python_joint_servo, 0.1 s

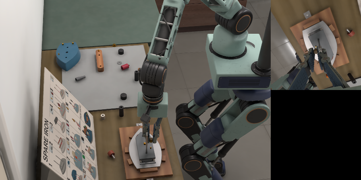R joints -32 39 28 95 -22 52 -18, 352 417 882, 0 0 -100, 100 -5 0, 11. Torso joints 321. Base. Camera 419 1418 1988, -1 -75 -66, -100 1 1
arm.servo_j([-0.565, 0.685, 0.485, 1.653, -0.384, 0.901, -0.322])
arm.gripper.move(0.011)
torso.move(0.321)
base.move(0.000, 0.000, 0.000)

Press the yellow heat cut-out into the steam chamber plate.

arm.servo_j([-0.568, 0.693, 0.480, 1.660, -0.390, 0.885, -0.318])
arm.gripper.move(0.000)
